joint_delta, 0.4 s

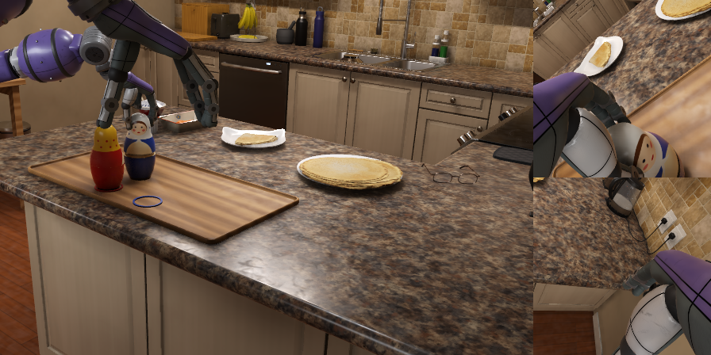R joints 42 116 23 117 112 -79 35, 376 -311 355, 0 0 -100, 100 0 0, 96, tips 15 -12 123, 21 106 124, 4 106 125, -13 107 122. L joints 76 84 -37 109 63 -81 50, 481 456 152, 0 0 -100, -88 -48 0, 45, tips 15 -15 125, 24 -74 125, 6 -76 125, -10 -42 56. Torso joints 436. Base. Camera 247 -991 523, 35 88 -33, 93 -36 4

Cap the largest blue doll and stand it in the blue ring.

L488505495503496517508485t501481497i499509498m500509497r500500500 B500500500
